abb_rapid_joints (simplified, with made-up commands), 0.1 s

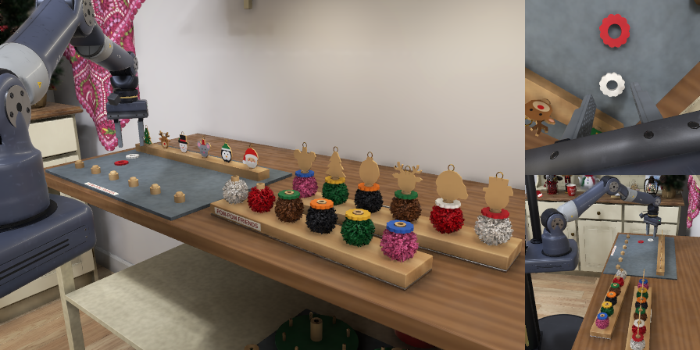R joints -23 71 36 0 74 -13, 655 253 52, -1 0 -100, -58 81 0, 49. Torso joints 518. Base. Camera -386 -686 348, 86 42 -29, 43 -90 -3
MoveAbsJ [-23.0,70.8,35.6,0.1,74.2,-12.8], v10, fine, tool0;
g_MoveTo 49.2;
Set_torso [517.6];
Set_base [0.0,0.0,0.0];

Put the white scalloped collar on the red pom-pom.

MoveAbsJ [-23.0,70.5,36.6,-0.2,73.2,-9.2], v40, fine, tool0;
Set_base [-0.1,-0.1,0.0];
